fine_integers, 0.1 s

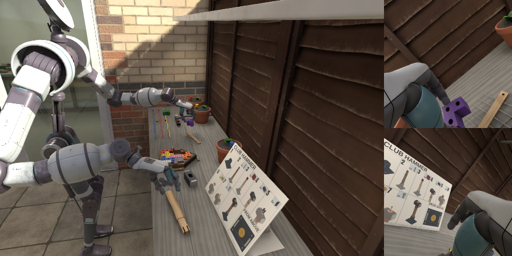R 518 -600 950, 37 -28 -88, 76 -46 47, 36, tips 22 19 153, 22 96 155, 8 54 93. L 765 228 902, 25 1 -97, -95 17 -25, 31, tips 22 -19 153, 23 -85 155, 9 -56 78. Base. Camera 453 -1340 1571, 19 89 -42, 98 -20 2
51774,-59953,94985,23447,13082,2723,3550,2163,1947,15314,2179,9631,15499,841,5443,9283,76504,22819,90157,-18944,22374,-2299,3083,2155,-1910,15319,2269,-8499,15459,898,-5568,7835,0,0,0

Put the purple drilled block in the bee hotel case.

51761,-59928,94950,23449,13083,2722,3591,2166,1912,15315,2178,9628,15498,841,5448,9299,76495,22850,90164,-18940,22382,-2302,1534,2251,-3274,15156,2435,-7322,15206,899,-5570,7824,-80,-80,-1
